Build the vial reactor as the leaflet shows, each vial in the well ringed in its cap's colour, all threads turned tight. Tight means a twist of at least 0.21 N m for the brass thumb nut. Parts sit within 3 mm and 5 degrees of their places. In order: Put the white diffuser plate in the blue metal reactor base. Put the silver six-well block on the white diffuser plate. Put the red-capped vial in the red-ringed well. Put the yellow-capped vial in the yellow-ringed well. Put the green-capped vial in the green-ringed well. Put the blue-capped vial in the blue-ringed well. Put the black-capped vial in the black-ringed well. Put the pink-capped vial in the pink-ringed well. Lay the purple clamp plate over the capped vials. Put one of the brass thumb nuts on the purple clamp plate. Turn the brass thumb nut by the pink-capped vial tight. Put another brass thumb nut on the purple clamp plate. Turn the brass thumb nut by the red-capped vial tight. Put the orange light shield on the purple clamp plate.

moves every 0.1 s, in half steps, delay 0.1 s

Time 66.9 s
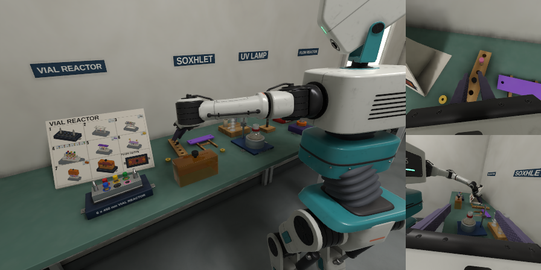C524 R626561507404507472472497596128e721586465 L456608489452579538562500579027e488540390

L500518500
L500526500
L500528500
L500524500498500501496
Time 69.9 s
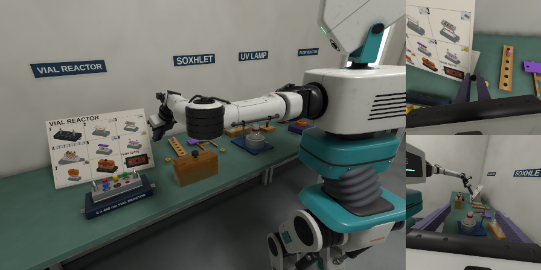C524 R626561507404507472472497596128e721587465 L438590449457579544570499571016e500534352

L458484407498508501500e533506456
L458484407498506501500e529510464
L458488407500506500500
L458494407500508500500
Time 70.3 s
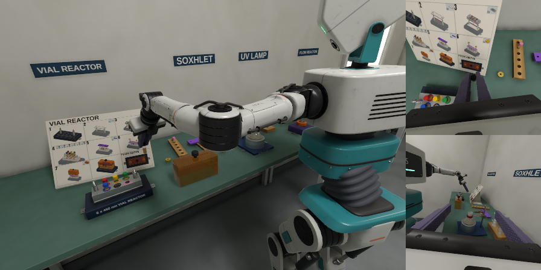C524 R626561507404507472472497596128e721586465 L429586428459579546574500567016e507536342

L458496407498508501500
L457504405498506501500
L458514409500506500500e505522496
L464532417500506500500e499532503
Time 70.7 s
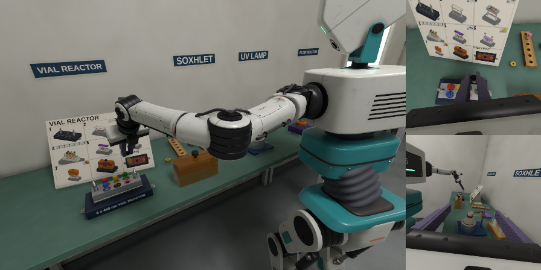C524 R626561507404507472472498596128e721586465 L420585407462579548578499563016e511538338

L469546432498506501500e495528508
L481548460
L493542486498504501500
L499524496
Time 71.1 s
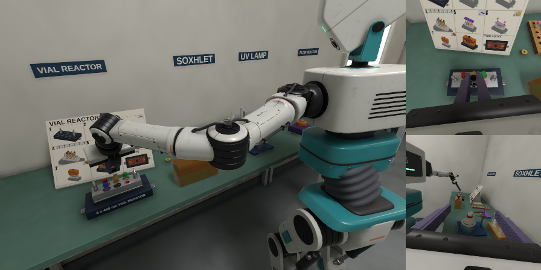C524 R626560507404507472472497596128e721586464 L413594393464579550580499560016e510544339

L500508500
hold
hold
hold
